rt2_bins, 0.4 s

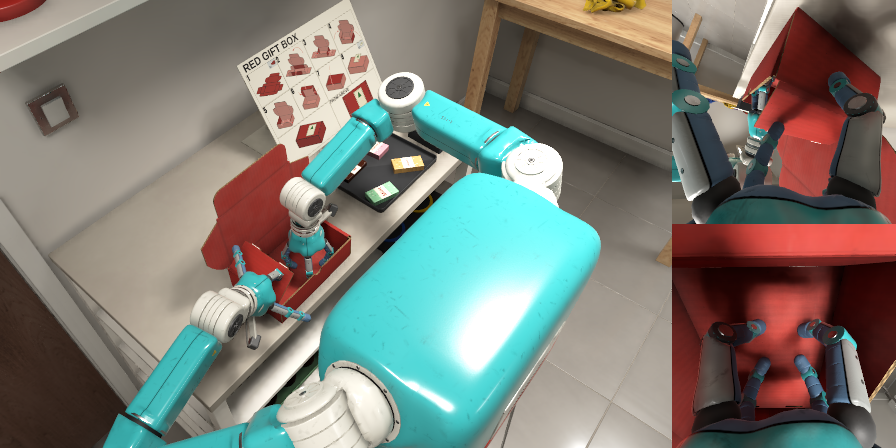R 389 -57 896, 0 0 -100, -72 70 0, 47, tips 0 -35 123, 28 0 124, 0 26 123, -33 0 124. L 364 67 986, 23 -76 -60, 26 65 -72, 61, tips 0 66 123, 98 0 106, 0 -9 124, -100 0 105. Base. Camera -148 447 1901, 43 -48 -76, -76 -65 -2

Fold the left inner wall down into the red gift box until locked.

0 128 128 128 128 128 128 160 128 128 128 128 128 128 128 128 128 128 128 128 128 122 116 154 120 137 128 128 128 128 128 128 128 128 128 128 128 128 128 128 128 128
